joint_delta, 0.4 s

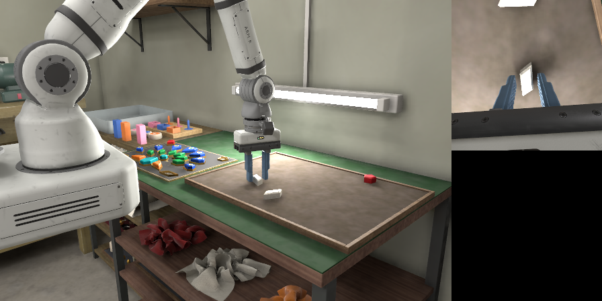R joints 1 42 119 0 19 -75, 513 -11 30, 0 0 -100, -96 28 0, 32. Torso joints 508. Base. Camera -53 -733 355, 53 81 -27, 83 -55 -3

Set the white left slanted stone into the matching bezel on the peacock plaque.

R500500500500500500476 B500500500
